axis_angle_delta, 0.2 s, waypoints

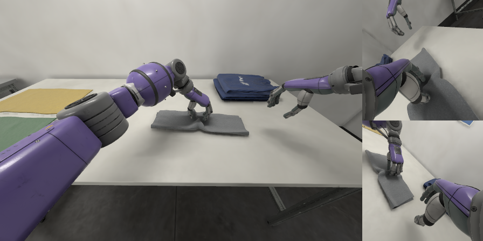R 555 -341 930, 13 6 -99, 90 42 14, 44, tips 15 17 124, 21 76 125, 4 76 126, -13 76 122. L 634 -79 830, 5 -2 -100, 11 99 -1, 37, tips 15 -21 125, 21 -73 126, 4 -73 125, -12 -73 121. Base. Head 0 40. Camera 209 0 1169, 76 0 -64, 0 -100 0

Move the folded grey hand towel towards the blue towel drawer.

right gripper: 4.4; thumb: 0.0 0.0 0.0; index: 0.0 0.0 0.0; middle: 0.0 0.0 0.0; ring: 0.0 0.0 0.0
left position: 0.0 0.0 0.1; gripper: 4.6; thumb: 0.0 0.7 0.0; index: 0.0 -0.7 0.0; middle: 0.0 -0.7 0.0; ring: 0.0 -0.7 0.0
base: 0.0 0.0 0.0
